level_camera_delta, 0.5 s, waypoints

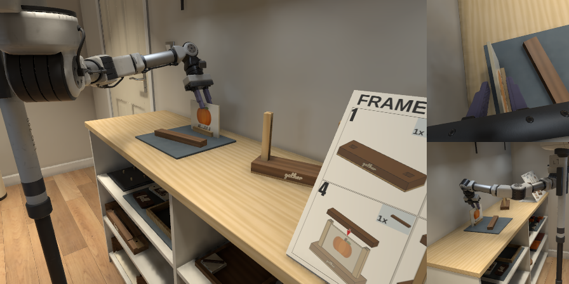R -29 200 1043, 32 87 -37, -76 1 -65, 30. Base. Camera 327, 0 32 95, 100 0 0

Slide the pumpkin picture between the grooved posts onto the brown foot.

R502507498 B500500500
